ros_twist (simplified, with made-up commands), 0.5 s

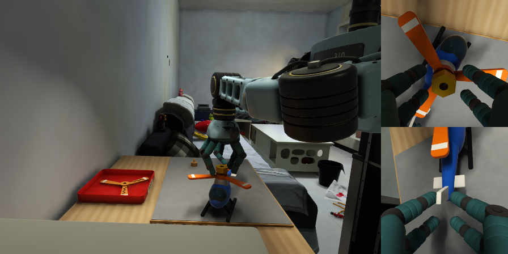R 336 -150 854, -3 62 -79, 90 -33 -30, 13, tips 19 -15 131, 19 15 131, -19 15 131, -19 -15 131. L 396 2 893, 0 0 -100, 99 13 0, 43, tips 18 30 131, 19 -30 131, -19 -29 131, -19 30 131. Base. Camera 516 612 1114, -5 -98 -18, -100 5 3

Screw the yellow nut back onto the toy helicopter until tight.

right_twist: {linear: {x: 0.000, y: 0.000, z: 0.000}, angular: {x: 0.00, y: 0.00, z: 0.00}}
right_gripper: {position: 0.013}
right_thumb: {thumb_x: 0.000, thumb_y: 0.000, thumb_z: 0.000}
right_index: {index_x: 0.000, index_y: 0.000, index_z: 0.000}
right_middle: {middle_x: 0.000, middle_y: 0.000, middle_z: 0.000}
right_ring: {ring_x: 0.000, ring_y: 0.000, ring_z: 0.000}
left_twist: {linear: {x: 0.001, y: 0.001, z: 0.001}, angular: {x: 0.00, y: 0.00, z: -0.05}}
left_gripper: {position: 0.027}
left_thumb: {thumb_x: 0.000, thumb_y: -0.019, thumb_z: 0.000}
left_index: {index_x: 0.000, index_y: 0.017, index_z: 0.001}
left_middle: {middle_x: 0.000, middle_y: 0.018, middle_z: 0.001}
left_ring: {ring_x: 0.000, ring_y: -0.017, ring_z: 0.000}
cmd_vel: {linear: {x: 0.000, y: 0.000}, angular: {z: 0.000}}
